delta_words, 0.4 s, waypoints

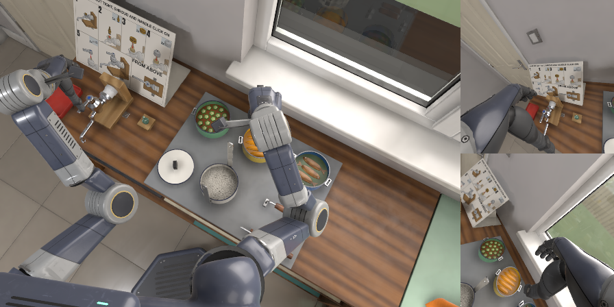R 73 796 389, 3 100 9, 0 -9 100, 65, tips 15 7 124, 21 86 126, 4 88 125, -12 88 122, -27 92 108. L -376 750 442, 14 99 8, 28 4 -96, 96, tips 15 12 123, 21 -106 124, 4 -106 125, -13 -107 122, -28 -104 102. Base. Camera 1175, 1 94 33, 100 -1 0

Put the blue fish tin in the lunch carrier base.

R right 46 down 83 near 29 tipaway 6 cw 11 tipright 1 close 33t500516500i500482500m500480500r500480500l500487501 L left 2 near 1 tipaway 0
